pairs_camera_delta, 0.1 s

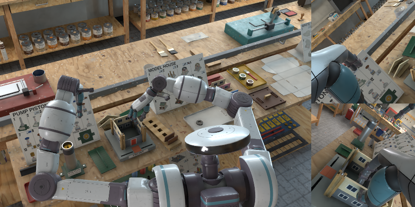R -96 92 1879, -12 77 63, -88 21 -43, 12, tips 21 42 153, 34 74 155, 9 74 154. L -391 9 1713, -3 75 66, 16 65 -74, 119, tips 22 14 152, 30 -130 154, 6 -130 154. Camera 1449, 3 -75 -66

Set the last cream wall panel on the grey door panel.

R: position x=+0 y=-6 z=-6 grip=-7 thumb thumb_x=+1 thumb_y=+4 thumb_z=-1 index index_x=-1 index_y=-1 index_z=-1 middle middle_x=+0 middle_y=-1 middle_z=-1
